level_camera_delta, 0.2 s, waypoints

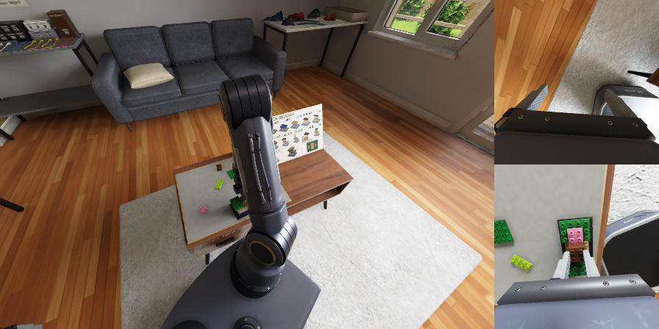R -13 702 383, 0 100 0, 48 0 -88, 24. L -626 647 -107, 0 100 0, 66 0 75, 110. Base. Head -49 50. Camera 1244, 0 77 64, 100 0 0

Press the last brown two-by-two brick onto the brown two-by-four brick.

R500500500500500500515 L500500500 B500500500
